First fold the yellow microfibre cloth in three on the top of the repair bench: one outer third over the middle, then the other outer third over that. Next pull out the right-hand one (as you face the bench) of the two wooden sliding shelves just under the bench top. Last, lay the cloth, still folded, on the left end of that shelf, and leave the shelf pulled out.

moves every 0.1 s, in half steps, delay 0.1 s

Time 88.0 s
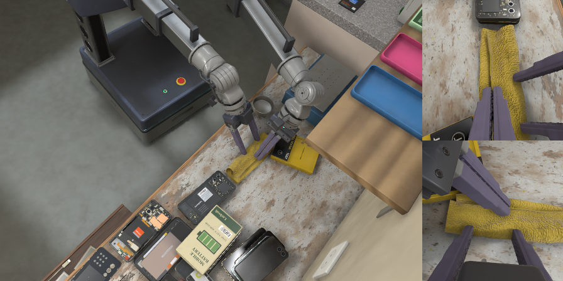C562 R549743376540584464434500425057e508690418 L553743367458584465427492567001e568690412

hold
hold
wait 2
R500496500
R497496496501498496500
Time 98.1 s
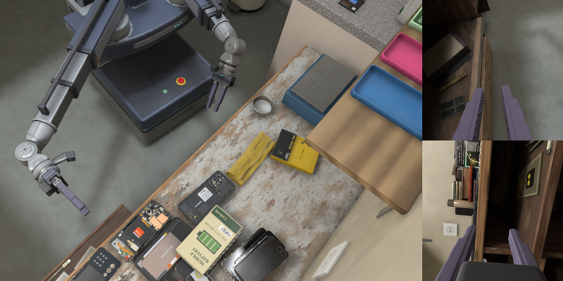C562 R432756327575502434499600501044e391756393 L523800443470572437422519559023e530756504

R500548500e500544498 L500550500e500544498
R502548502e500544500 L500550502e500544500
R502546502e500546500 L500550502e500546500
R500542502e500544498 L500546500e500544502
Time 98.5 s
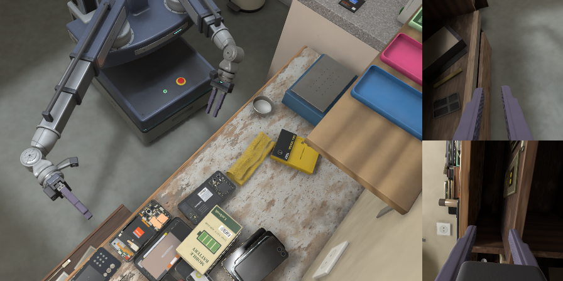C562 R432766327575502434499600501044e392766393 L523810443470572437422519559023e530766504

R500536500e498544498 L500540500e501544504
R500528500e500538498 L502530502e503538504
R502520500e500524498 L502520502e500524502
R500510502e500512500 L500510500e500512500
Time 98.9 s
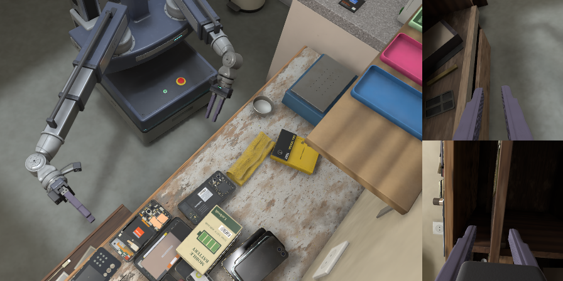C562 R432773327575500434500600500044e391773393 L523817443470570436421520559023e530773505

L500504500
hold
hold
R511498492
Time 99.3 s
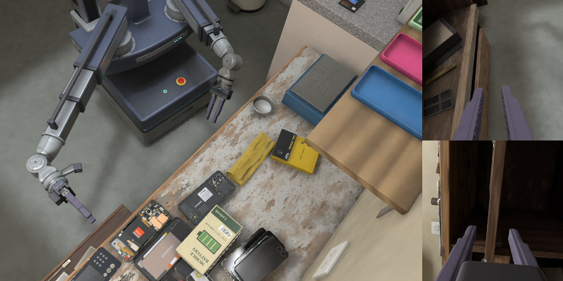C562 R432775327575500434500600500044e391774393 L523818443470570436421520559023e530774505

R521498484
R532498475
R537498468500500500497
R542498463
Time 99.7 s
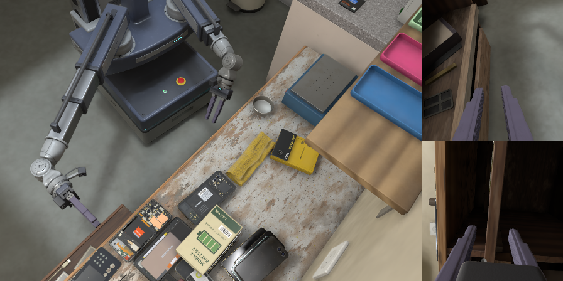C562 R438775322575500434500600500044e396774388 L523818443470571436421520559023e530774505

R540498466
R533498473
R525498481
R512496489
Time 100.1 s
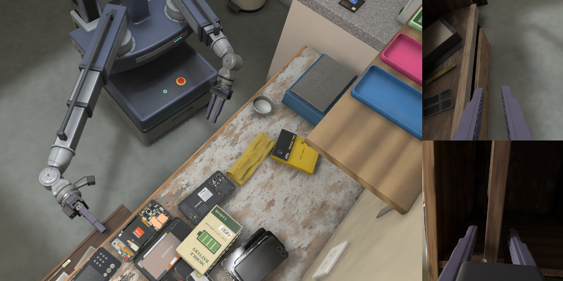C562 R444775316575500434500600500041e401774383 L523818443470571436421520559023e530774505

hold
hold
R502498502500500500460
hold
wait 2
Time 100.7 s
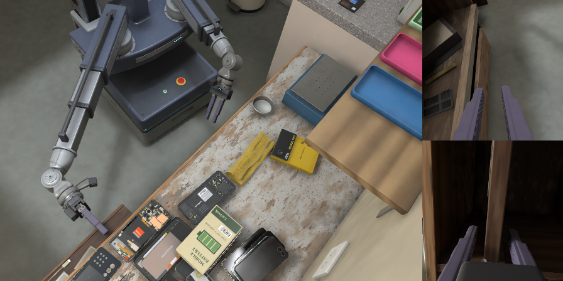C562 R445775315575500434500600500033e403774381 L523818443470571436421520559023e530774505

hold
hold
hold
hold
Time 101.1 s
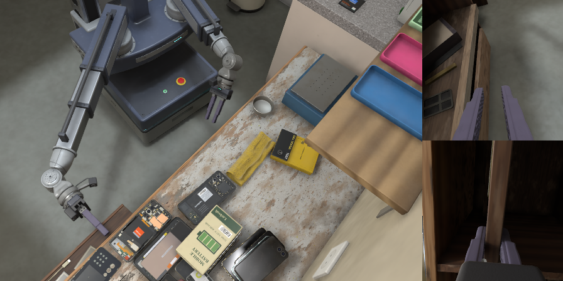C562 R445775315575500434500600500017e403774381 L523818443470570436421520559023e530774505

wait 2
R493498507
R484498513
R474498524
R467498531
R457498539
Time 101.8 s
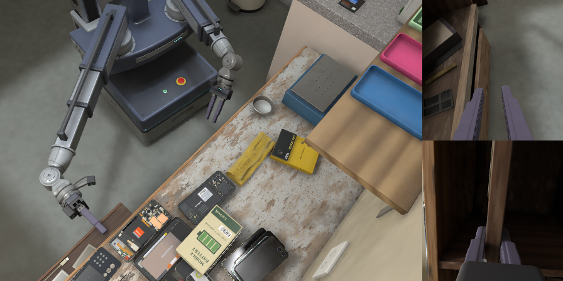C562 R442775318575500434500600500017e399774385 L523818443470570436421520559023e530774505

R452498544
R448498547
R450498547
R453498542
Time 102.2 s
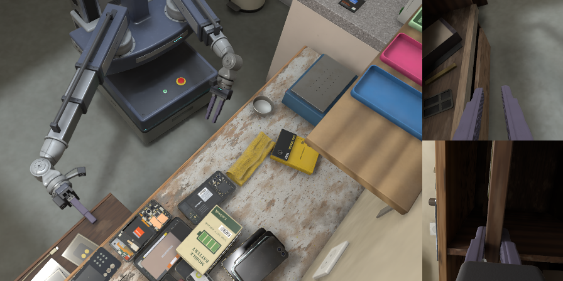C562 R434775325575500434500600500017e393774391 L523818443470570436421520559023e530774505

R459498539
R465498531
R471498526
R478498521
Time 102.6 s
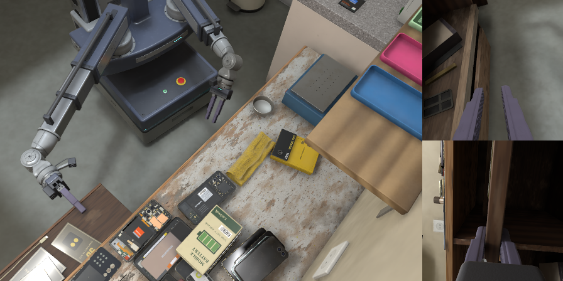C562 R425775333575500434500600500017e385774399 L523818443470570436421520559023e530774505

R483498518
R486498513
hold
hold
